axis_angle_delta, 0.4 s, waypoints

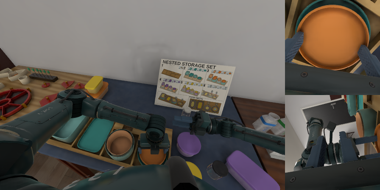R 429 -46 165, -9 100 1, 0 1 -100, 27. L 328 30 42, 0 0 -100, 26 -97 0, 102. Base. Head 15 43. Camera 109 21 593, 71 19 -68, 25 -97 0

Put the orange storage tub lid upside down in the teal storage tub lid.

right position: 0.0 0.1 0.0; rotation: 0.84 0.04 -0.54 0.1
left position: 0.1 0.0 -1.6; rotation: 0.99 0.10 -0.12 0.3; gripper: 9.2
base: 0.0 0.0 0.0
